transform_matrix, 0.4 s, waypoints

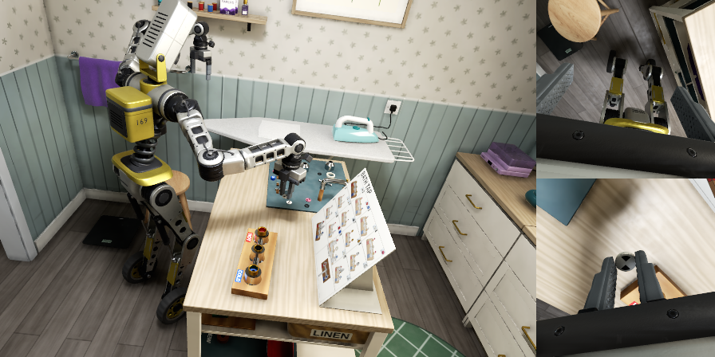R 200 -613 139, 0 0 -100, 8 -100 0, 22. L 378 143 357, 0 0 -100, 0 -100 0, 110. Base. Camera -656 -1219 852, 65 54 -53, 68 -72 11
right matrix: 0.997 0.078 0.003 0.200 0.078 -0.997 0.000 -0.613 0.003 0.000 -1.000 0.139; gripper: 0.022
left matrix: 1.000 0.001 0.000 0.378 0.001 -1.000 -0.001 0.143 0.000 0.001 -1.000 0.357; gripper: 0.110
base: 0.000 0.000 0.000

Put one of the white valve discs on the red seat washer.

right matrix: 0.974 0.226 0.002 0.081 0.226 -0.974 -0.001 -0.642 0.001 0.002 -1.000 0.135; gripper: 0.019
left matrix: 1.000 0.000 0.000 0.378 0.000 -1.000 0.000 0.143 0.000 0.000 -1.000 0.358
